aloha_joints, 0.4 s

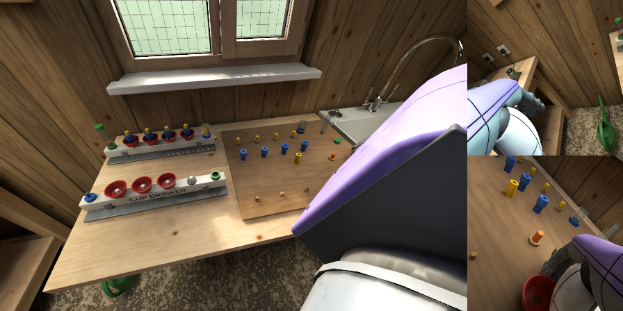R joints 34 107 -104 65 52 59 52, 118 -699 31, 0 0 -100, 100 0 0, 47, tips 15 14 124, 24 77 125, 7 77 125, -10 40 63. L joints 128 89 -63 121 91 -92 32, 400 361 341, 0 0 -100, -100 0 0, 96, tips 15 12 123, 21 -106 124, 4 -106 125, -13 -107 122. Torso joints 429. Base. Head -44 44. Camera 146 -57 475, 52 -50 -70, -69 -72 0
[2.226, 1.551, -1.093, 2.112, 1.582, -1.603, 0.561, 1.00, 0.015, 0.012, 0.123, 0.021, -0.106, 0.124, 0.004, -0.106, 0.125, -0.013, -0.107, 0.122, 0.596, 1.875, -1.819, 1.130, 0.901, 1.028, 0.900, 0.49, 0.015, 0.014, 0.124, 0.024, 0.077, 0.125, 0.007, 0.077, 0.125, -0.010, 0.040, 0.063, 0.429, 0.000, 0.000, 0.000, -0.765, 0.769]

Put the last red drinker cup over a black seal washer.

[2.225, 1.552, -1.093, 2.112, 1.582, -1.602, 0.559, 1.00, 0.015, 0.012, 0.123, 0.021, -0.106, 0.124, 0.004, -0.106, 0.125, -0.013, -0.107, 0.122, 0.587, 1.920, -1.796, 1.179, 0.887, 1.017, 0.903, 0.33, 0.016, 0.025, 0.123, 0.023, 0.068, 0.124, 0.006, 0.070, 0.124, -0.010, 0.041, 0.059, 0.429, 0.000, 0.000, 0.000, -0.764, 0.768]
